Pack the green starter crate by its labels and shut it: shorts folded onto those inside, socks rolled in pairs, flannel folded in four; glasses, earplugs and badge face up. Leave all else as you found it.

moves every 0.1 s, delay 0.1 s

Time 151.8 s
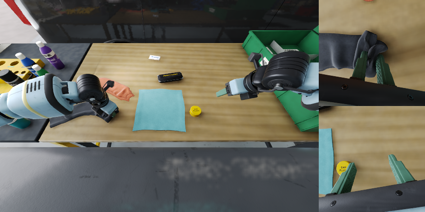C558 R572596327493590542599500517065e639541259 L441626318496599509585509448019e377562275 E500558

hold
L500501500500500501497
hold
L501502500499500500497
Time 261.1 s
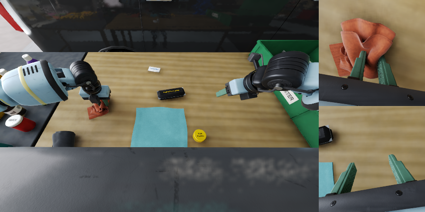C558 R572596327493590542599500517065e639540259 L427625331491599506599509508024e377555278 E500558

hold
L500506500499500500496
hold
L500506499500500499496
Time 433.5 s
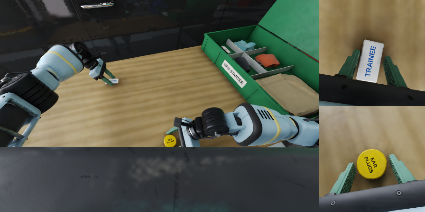C558 R512625282441581493488500599067e620576273 L429627375545589503507500400049e411562298 E500558

hold
R500500500500500500496 L500500500500500500496
hold
R500500500500499500496 L500500500500500500496
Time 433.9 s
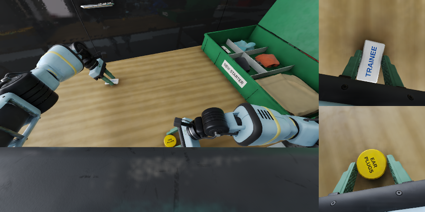C558 R512625282441581493488500599059e620576273 L429627375545589503507500400041e411562298 E500558

hold
R500500500500500500496
hold
R500500500500500500496 L500500500500500500496
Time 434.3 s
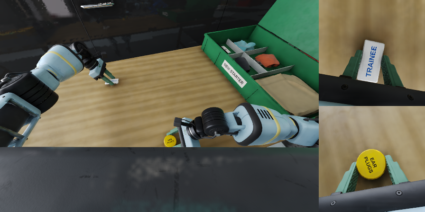C558 R512625282441581493488500599053e620576273 L429627375545589503507500400040e411562298 E500558

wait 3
R500495500 L500495500
R500490500e500493504 L500490500
R500487500 L499486500
R500486500 L500486500
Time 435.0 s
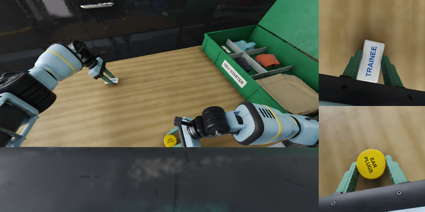C558 R512623282442581493488500599052e620574273 L429625375545589503507500400039e409561298 E500558

R500485500 L500486500
R500487500 L500487500
R500492500 L500492500
hold
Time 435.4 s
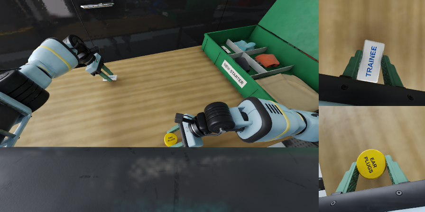C558 R512617282442581493488500599052e620572275 L429619375545589503507500400039e406559297 E500558

hold
hold
R505493515500506500500 L505494502500493500500
R511487529500512500500 L510488504500487500500
R513485534500514500500 L512486504500486500500
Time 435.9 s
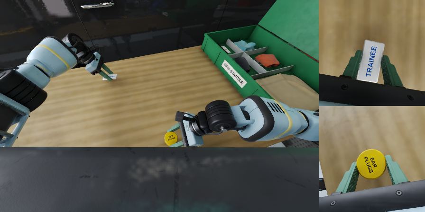C558 R513615285441581495491500600052e621571275 L430617376545589505511500401039e404559297 E500558

R513485534500515500500 L513486504500485500500
R514485534500514500500e507487499 L513486504500485500500
R514486534501514500500e506487500 L512486504501486499500
R514486534501514500500 L512487504500486499500
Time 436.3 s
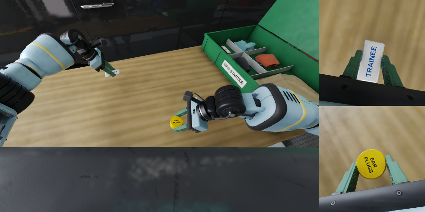C558 R519609300441581507513501599052e625566273 L436611377543589515533500406039e398557294 E500558

R514486533500514500500 L512487504500485500500
R514487533500514500500 L512487504500485500500
R514487534500515500500 L511488504500485500500e498490500
R514487533500514500500 L511489504500486500500
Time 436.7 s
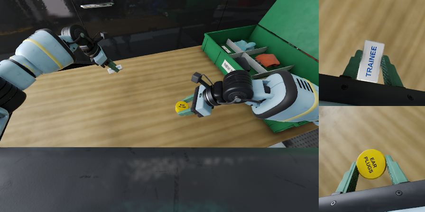C558 R525603314444581520534500594052e626562273 L441605379539589524553500415039e396555293 E500558

R514489533500514499500 L512488504500486500500
R514490533500514499500 L512490504500485500500
R514489533501514500500 L511489504500485500500
R514490533501514500500 L511490504500485500500
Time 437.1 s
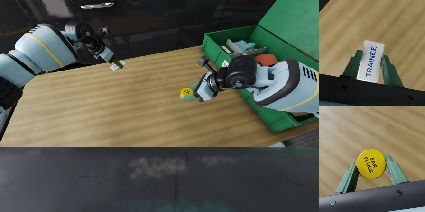C558 R531598330450581531553501585052e626560275 L446600381532589532571500429039e396551294 E500558

R515491533500514500500 L512490504500485500500
R515491533500514500500 L512491503500486501500
R515492533501514500500e494493509 L511491503500486501500
R515493533501515500500 L511491503500485500500
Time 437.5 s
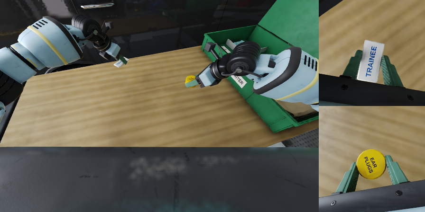C558 R537594344458581541570501571052e624558278 L451596383524589539585500447039e399548296 E500558

R515493532500515500500 L511491503500485500500
R515493532500514499500 L511492503500485500500
R515494532500514499500 L511493503500485500500
R515495532501514500500 L511493504500485500500
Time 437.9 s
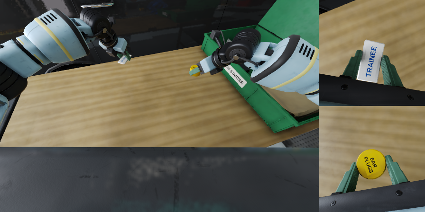C558 R544590358468581549584500554052e620556282 L456592384515589543595500467039e403546298 E500558

R515496532501514500500 L511493503500486500500
R515496532500514500500 L511494503500486500500
R515496532500514500500 L511494503500485500500
R515497532501514499500 L511495502500485501500
